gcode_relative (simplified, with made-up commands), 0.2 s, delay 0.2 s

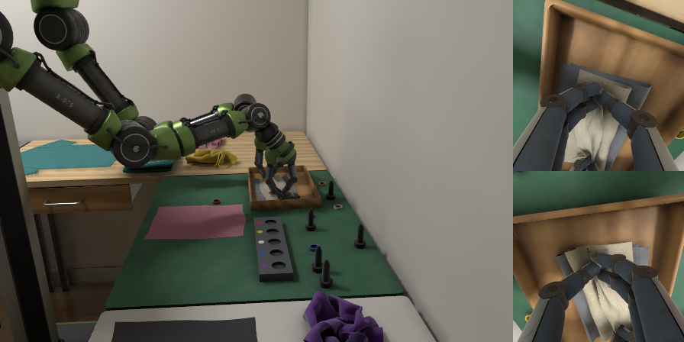R 708 38 29, 1 0 -100, -100 3 -1, 0, tips 0 -6 146, 12 6 147, -12 4 147. L 685 187 30, 1 0 -100, 98 20 1, 0, tips 0 5 146, 12 -5 147, -12 -5 148. Base. Camera 589 -1149 509, 4 94 -33, 100 -5 -2

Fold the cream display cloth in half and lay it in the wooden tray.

T1 G91 G1 X0.2 Y0.3 Z2.4
T2 G91 G1 X0.3 Y-0.2 Z3.4
